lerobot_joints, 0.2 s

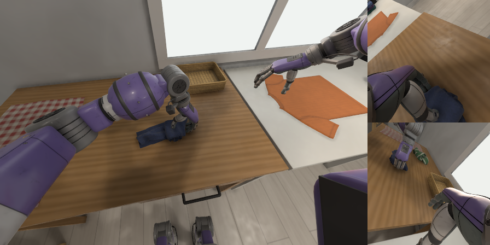R joints -25 133 6 65 7 57 80, 550 -410 932, 0 0 -100, 51 86 0, 90, tips 15 -6 124, 21 100 125, 4 99 125, -12 100 121. L joints 92 15 -73 91 69 -87 -24, 459 -27 827, 2 41 -91, 6 91 42, 49, tips 15 -15 124, 21 -78 125, 4 -78 125, -13 -79 122. Torso joints 390. Base. Head -6 54. Camera 172 -8 1260, 59 -6 -81, -10 -99 0
{"right_j1.pos": -24.7, "right_j2.pos": 133.3, "right_j3.pos": 6.3, "right_j4.pos": 64.8, "right_j5.pos": 6.9, "right_j6.pos": 57.4, "right_j7.pos": 80.3, "right_grip.pos": 94, "right_thumb_x.pos": 15.0, "right_thumb_y.pos": -5.8, "right_thumb_z.pos": 124.3, "right_index_x.pos": 21.1, "right_index_y.pos": 99.6, "right_index_z.pos": 125.4, "right_middle_x.pos": 3.8, "right_middle_y.pos": 99.3, "right_middle_z.pos": 125.1, "right_ring_x.pos": -12.2, "right_ring_y.pos": 100.0, "right_ring_z.pos": 121.3, "left_j1.pos": 92.1, "left_j2.pos": 15.0, "left_j3.pos": -73.4, "left_j4.pos": 90.6, "left_j5.pos": 68.8, "left_j6.pos": -87.1, "left_j7.pos": -23.6, "left_grip.pos": 51, "left_thumb_x.pos": 15.0, "left_thumb_y.pos": -14.6, "left_thumb_z.pos": 124.3, "left_index_x.pos": 20.8, "left_index_y.pos": -78.0, "left_index_z.pos": 125.3, "left_middle_x.pos": 4.0, "left_middle_y.pos": -78.4, "left_middle_z.pos": 125.4, "left_ring_x.pos": -12.6, "left_ring_y.pos": -79.1, "left_ring_z.pos": 121.7, "t1.pos": 390.3, "forward.pos": 0.0, "left.pos": 0.0, "turn_left.pos": 0.0, "pan.pos": -6.0, "tilt.pos": 53.9}

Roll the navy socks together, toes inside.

{"right_j1.pos": -24.7, "right_j2.pos": 133.3, "right_j3.pos": 6.4, "right_j4.pos": 64.8, "right_j5.pos": 6.9, "right_j6.pos": 57.4, "right_j7.pos": 80.4, "right_grip.pos": 95, "right_thumb_x.pos": 15.1, "right_thumb_y.pos": -6.2, "right_thumb_z.pos": 124.6, "right_index_x.pos": 20.9, "right_index_y.pos": 100.5, "right_index_z.pos": 124.9, "right_middle_x.pos": 3.7, "right_middle_y.pos": 99.5, "right_middle_z.pos": 125.1, "right_ring_x.pos": -12.2, "right_ring_y.pos": 100.1, "right_ring_z.pos": 121.3, "left_j1.pos": 92.0, "left_j2.pos": 15.5, "left_j3.pos": -73.3, "left_j4.pos": 90.9, "left_j5.pos": 68.8, "left_j6.pos": -87.0, "left_j7.pos": -23.9, "left_grip.pos": 43, "left_thumb_x.pos": 15.0, "left_thumb_y.pos": -18.6, "left_thumb_z.pos": 124.3, "left_index_x.pos": 20.8, "left_index_y.pos": -73.0, "left_index_z.pos": 125.3, "left_middle_x.pos": 4.0, "left_middle_y.pos": -73.4, "left_middle_z.pos": 125.4, "left_ring_x.pos": -12.6, "left_ring_y.pos": -74.1, "left_ring_z.pos": 121.7, "t1.pos": 390.3, "forward.pos": -0.1, "left.pos": 0.1, "turn_left.pos": 0.0, "pan.pos": -6.1, "tilt.pos": 54.0}
